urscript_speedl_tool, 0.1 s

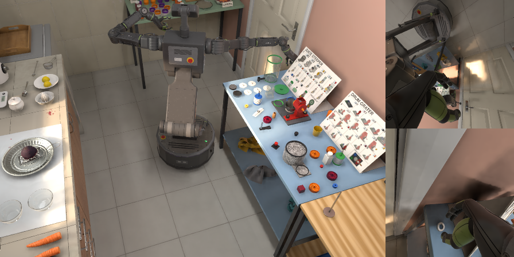R 781 1509 2144, 0 100 0, 91 0 -42, 36, tips 15 22 124, 24 72 125, 7 72 125, -10 40 66, -21 39 59. L -174 1271 2364, 95 2 31, -14 -86 49, 61, tips 15 -9 124, 24 -84 125, 6 -85 125, -10 -40 66, -22 -39 60. Base. Camera 1569, 0 72 69, 100 0 0

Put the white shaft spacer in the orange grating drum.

speedl(in_tool([-0.001, 0.014, 0.013, 0.00, 0.00, 0.00]), a=5) # right
rq_move(161) # right
set_thumb([0.000, 0.000, 0.000]) # right
set_index([0.000, 0.000, 0.000]) # right
set_middle([0.000, 0.000, 0.000]) # right
set_ring([0.000, 0.000, 0.000]) # right
set_little([0.000, 0.000, 0.000]) # right
speedl(in_tool([0.000, 0.000, 0.000, 0.00, 0.00, 0.00]), a=5) # left
rq_move(94) # left
set_thumb([0.000, 0.000, 0.000]) # left
set_index([0.000, 0.000, 0.000]) # left
set_middle([0.000, 0.000, 0.000]) # left
set_ring([0.000, 0.000, 0.000]) # left
set_little([0.000, 0.000, 0.000]) # left
set_base([0.000, 0.000, 0.00])
